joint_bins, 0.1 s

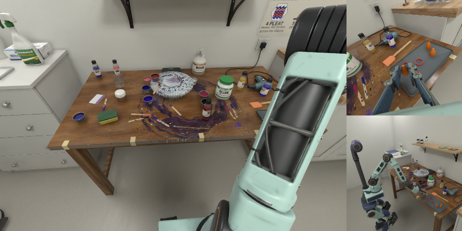R joints 28 34 -22 119 -37 -34 -147, 514 -422 87, 71 -42 -57, -51 -86 1, 24. Torso joints 256. Base. Head -4 45. Camera 1 130 615, 71 -5 -71, -7 -100 0

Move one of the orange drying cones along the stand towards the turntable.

129 133 130 119 125 132 133 39 128 128 128 128 128 128
